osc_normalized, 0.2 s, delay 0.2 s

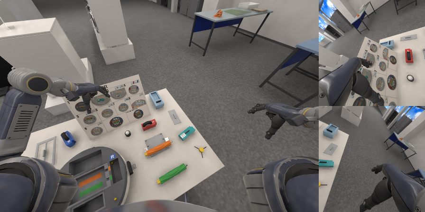R 326 -420 271, 0 0 -100, 100 0 0, 96, tips 15 -12 123, 24 105 124, 6 106 125, -10 40 66, -21 39 59. L 441 299 264, 0 0 -100, -89 45 0, 96, tips 15 12 123, 24 -105 124, 6 -106 125, -10 -40 66, -21 -39 60. Base. Head 0 52. Camera 107 0 667, 61 0 -79, 0 -100 0

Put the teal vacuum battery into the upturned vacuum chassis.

[0.082, 0.031, -0.001, 0.000, 0.002, 0.189, -0.54, 0.000, 0.043, 0.002, 0.000, -0.036, -0.001, 0.000, -0.039, 0.000, 0.000, 0.000, 0.000, 0.000, 0.000, 0.000, -0.020, -0.182, -0.018, -0.001, 0.001, -0.194, -0.54, 0.000, -0.043, 0.002, -0.001, 0.036, -0.001, 0.000, 0.038, 0.000, 0.000, 0.000, 0.000, 0.000, 0.000, 0.000, 0.000, 0.000, 0.000, 0.000, 0.000]
